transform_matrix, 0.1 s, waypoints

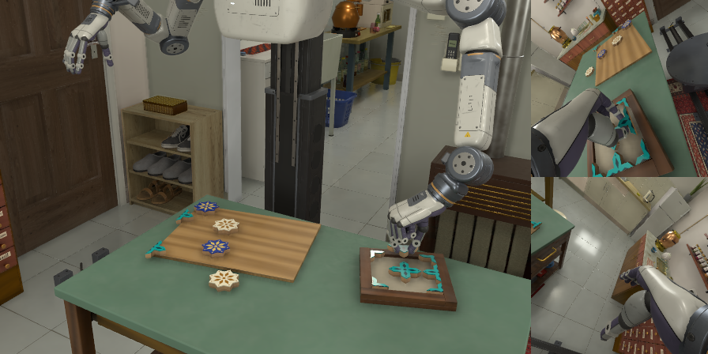R 318 -396 328, 0 0 -100, 100 0 0, 96, tips 15 -12 123, 21 106 124, 4 106 125, -13 107 122, -28 104 102. L 327 515 54, -1 0 -100, -44 90 1, 6, tips 15 -32 124, 16 -59 125, 7 -45 63, -10 -42 56, -22 -42 51. Base. Camera 1331 804 631, -78 -49 -39, -54 84 1
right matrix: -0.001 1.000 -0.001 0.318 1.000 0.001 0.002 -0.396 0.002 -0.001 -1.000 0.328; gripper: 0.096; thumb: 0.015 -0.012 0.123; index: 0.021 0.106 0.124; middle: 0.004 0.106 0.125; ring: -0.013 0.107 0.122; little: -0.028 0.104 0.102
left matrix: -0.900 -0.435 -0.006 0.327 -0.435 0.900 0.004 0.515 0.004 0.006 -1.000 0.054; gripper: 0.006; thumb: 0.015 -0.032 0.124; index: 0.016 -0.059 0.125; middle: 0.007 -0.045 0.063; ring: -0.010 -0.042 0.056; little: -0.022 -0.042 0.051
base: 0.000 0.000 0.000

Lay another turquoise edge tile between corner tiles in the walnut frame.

right matrix: -0.001 1.000 -0.001 0.318 1.000 0.001 0.001 -0.396 0.001 -0.001 -1.000 0.329
left matrix: -0.910 -0.414 -0.006 0.326 -0.414 0.910 -0.010 0.515 0.009 -0.007 -1.000 0.042; gripper: 0.000; thumb: 0.017 -0.047 0.119; index: 0.018 -0.045 0.120; middle: 0.006 -0.045 0.063; ring: -0.011 -0.042 0.056
base: 0.000 0.000 -0.001
